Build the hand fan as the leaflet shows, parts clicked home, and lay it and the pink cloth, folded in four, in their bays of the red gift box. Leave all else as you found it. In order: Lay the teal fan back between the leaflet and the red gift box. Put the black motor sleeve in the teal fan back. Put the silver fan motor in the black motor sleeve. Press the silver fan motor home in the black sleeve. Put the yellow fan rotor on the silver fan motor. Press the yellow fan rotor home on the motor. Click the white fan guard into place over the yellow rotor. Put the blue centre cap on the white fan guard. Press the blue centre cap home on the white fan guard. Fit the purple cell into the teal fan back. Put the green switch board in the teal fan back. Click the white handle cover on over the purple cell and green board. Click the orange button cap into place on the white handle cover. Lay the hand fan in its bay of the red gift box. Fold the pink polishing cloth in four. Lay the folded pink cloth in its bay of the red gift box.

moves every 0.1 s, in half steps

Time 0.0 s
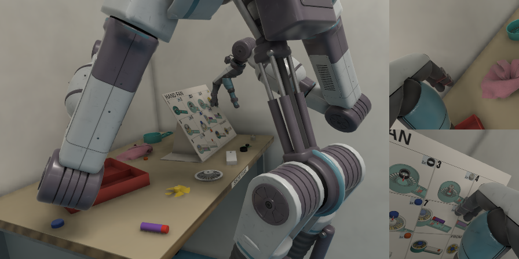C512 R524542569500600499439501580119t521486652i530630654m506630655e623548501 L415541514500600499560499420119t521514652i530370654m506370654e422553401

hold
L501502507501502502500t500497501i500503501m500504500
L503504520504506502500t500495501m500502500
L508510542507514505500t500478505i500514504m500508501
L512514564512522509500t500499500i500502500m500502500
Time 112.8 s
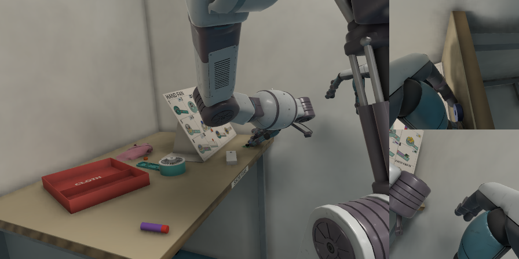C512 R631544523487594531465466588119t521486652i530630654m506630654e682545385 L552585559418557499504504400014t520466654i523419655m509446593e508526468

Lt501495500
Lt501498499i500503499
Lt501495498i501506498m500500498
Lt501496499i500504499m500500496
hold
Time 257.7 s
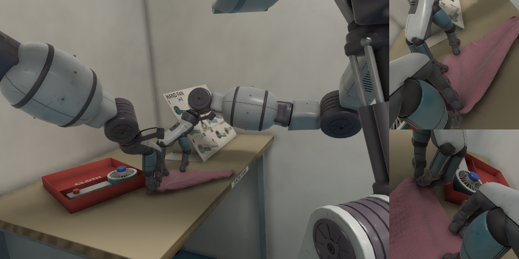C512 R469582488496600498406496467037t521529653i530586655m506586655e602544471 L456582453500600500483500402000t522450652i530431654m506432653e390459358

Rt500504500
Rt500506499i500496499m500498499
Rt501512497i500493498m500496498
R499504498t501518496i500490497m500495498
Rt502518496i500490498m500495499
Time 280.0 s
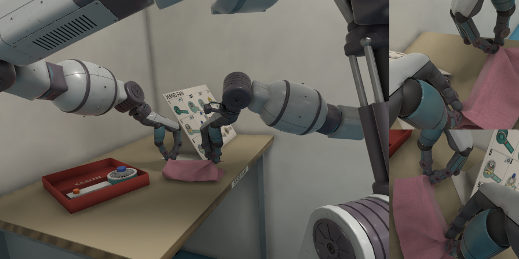C512 R504573480500600500455500589000t522550652i530569654m506567654e627553457 L466575496500600500416500446000t520450652i530432654m506432653e395486389

R498522494 L498524494
R498528494 L497528492
R498532491 L497530492
R498530491 L497530492
R498522494 L498522494
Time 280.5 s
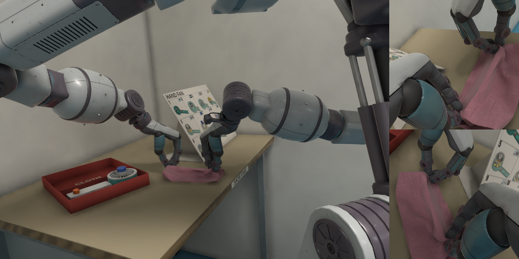C512 R503580478500600500455500589000t522550652i530569654m506567654e628554454 L466582494500600500416500446000t520450652i530432654m506432653e395488388

R499514496 L499514496
L499506498
hold
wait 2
R500494503e502494509 L500494500
R502486506e500492513 L501484504
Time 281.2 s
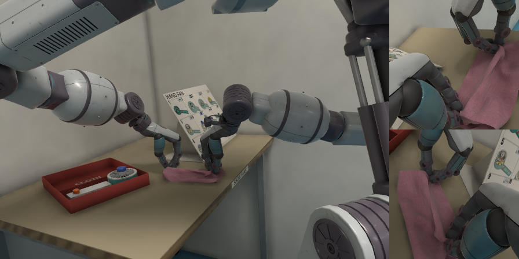C512 R503581477500600500455500589000t522550652i530569654m506567654e629554454 L465583493500600500416500446000t520450652i530432654m506432653e395489388

R504474512 L503474510
R507470515 L507470515
R507470522 L508470519
R508474527 L507474525
R509484524 L506484521
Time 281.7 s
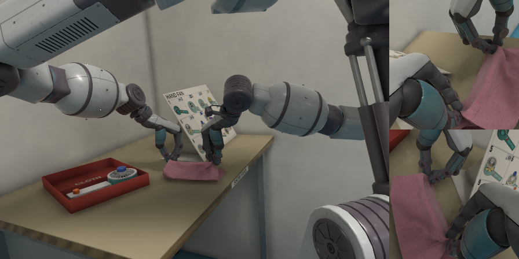C512 R505575481500600500455500589000t522550652i530569654m506567654e629552457 L467577497500600500416500446000t520450652i530432654m506432653e396488390

R505490516 L505490516
hold
hold
hold
R501504502 L500504500
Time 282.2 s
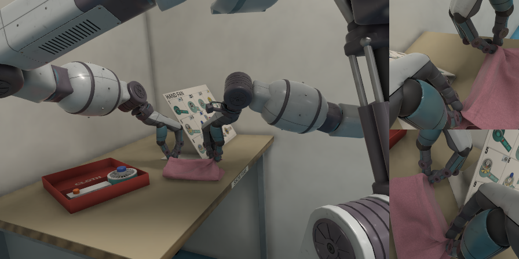C512 R506573484500600500455500589000t522550652i530569654m506567654e629552458 L467575499500600500416500446000t520450652i530432654m506432653e396488392

R501512502 L500512503
R501520502 L500520503
R500526500 L500526500
R499526496e508502497 L498526497
R497524490 L495526491
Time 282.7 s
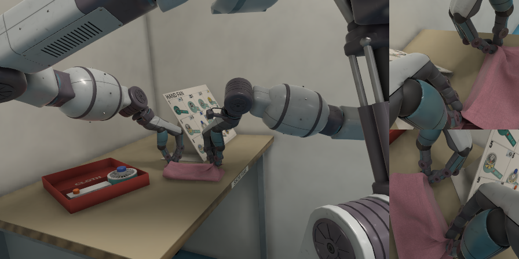C512 R506578484500600500455500589000t522550652i530569654m506567654e630552457 L468580500500600500416500446000t520450652i530432654m506432653e397491392

R496518485 L495520487
R494514482 L495514484
R495508484 L495506487
R497506490 L497504490
L498502494
